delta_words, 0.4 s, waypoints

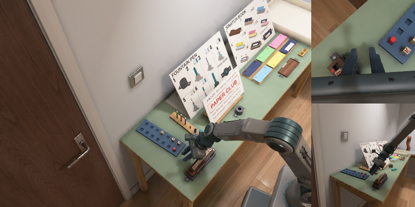R 49 1304 612, -56 82 -9, -15 1 99, 23. Base. Camera 1389, -6 81 58, 100 7 0

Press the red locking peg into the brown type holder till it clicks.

R left 29 down 9 away 43 tipnear 1 cw 31 tipright 7 B500500500
